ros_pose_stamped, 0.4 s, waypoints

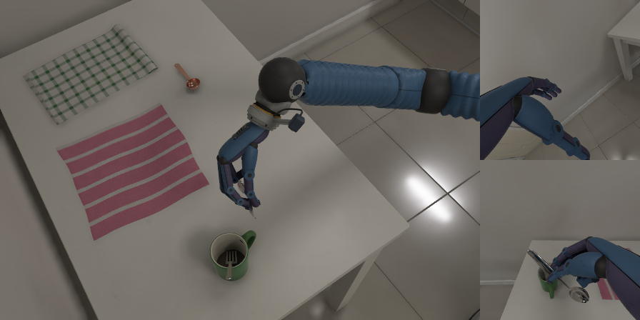R 795 -658 205, 22 60 -77, 93 -37 -2, 0, tips 15 32 144, 24 47 142, 7 44 142, -9 35 58. L 712 -30 303, 0 0 -100, -100 0 0, 116, tips 15 27 139, 23 -111 142, 6 -111 142, -10 -112 137. Camera 991 -325 994, -25 -46 -85, -84 54 -5
right_pose: {position: {x: 0.7947, y: -0.6577, z: 0.2052}, orientation: {x: -0.779, y: -0.526, z: -0.277, w: 0.201}}
right_gripper: {position: 0.0000}
right_thumb: {thumb_x: 0.0145, thumb_y: 0.0320, thumb_z: 0.1443}
right_index: {index_x: 0.0237, index_y: 0.0467, index_z: 0.1418}
right_middle: {middle_x: 0.0068, middle_y: 0.0442, middle_z: 0.1424}
right_ring: {ring_x: -0.0088, ring_y: 0.0354, ring_z: 0.0576}
left_pose: {position: {x: 0.7118, y: -0.0301, z: 0.3026}, orientation: {x: 0.708, y: -0.707, z: -0.002, w: 0.000}}
left_gripper: {position: 0.1162}
left_thumb: {thumb_x: 0.0152, thumb_y: 0.0268, thumb_z: 0.1388}
left_index: {index_x: 0.0230, index_y: -0.1108, index_z: 0.1422}
left_middle: {middle_x: 0.0060, middle_y: -0.1109, middle_z: 0.1421}
left_ring: {ring_x: -0.0105, ring_y: -0.1116, ring_z: 0.1374}

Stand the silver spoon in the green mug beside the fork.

right_pose: {position: {x: 0.8512, y: -0.6185, z: 0.2215}, orientation: {x: -0.649, y: -0.550, z: -0.398, w: 0.344}}
right_thumb: {thumb_x: 0.0163, thumb_y: 0.0496, thumb_z: 0.1431}
right_index: {index_x: 0.0219, index_y: 0.0403, index_z: 0.1389}
right_middle: {middle_x: 0.0055, middle_y: 0.0343, middle_z: 0.1364}
right_ring: {ring_x: -0.0087, ring_y: 0.0346, ring_z: 0.0579}
left_pose: {position: {x: 0.7118, y: -0.0299, z: 0.3026}, orientation: {x: 0.708, y: -0.706, z: -0.001, w: 0.001}}
